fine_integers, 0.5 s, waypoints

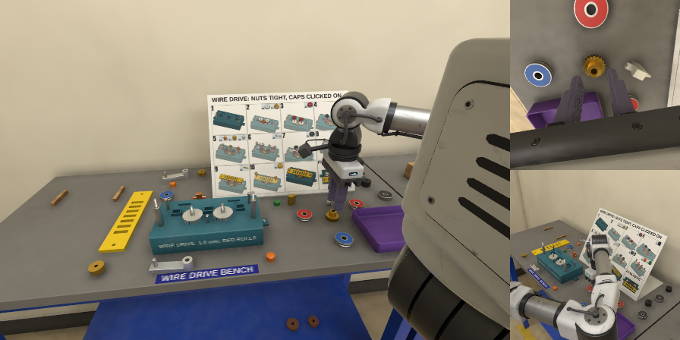R 619 -64 55, 0 -1 -100, 100 0 0, 30. Base. Camera 143 184 412, 88 -9 -47, -11 -99 -1
61947,-6391,5452,22155,22184,-54,3000,0,0,0

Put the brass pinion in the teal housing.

61940,-6230,2369,22157,22180,-56,3000,0,-6,-1
